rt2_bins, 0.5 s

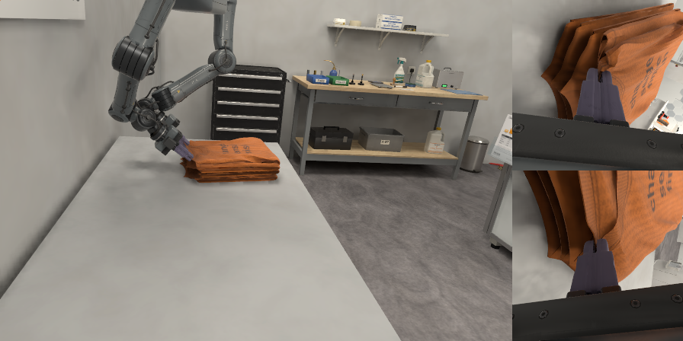R 20 -102 879, 69 32 -65, 59 26 76, 2. L -38 41 881, 72 18 -66, 64 16 75, 3. Base. Camera 405 -1418 1344, -9 93 -35, 99 13 8

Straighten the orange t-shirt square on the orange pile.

0 125 127 128 128 128 128 255 125 127 128 128 128 128 244 128 128 128
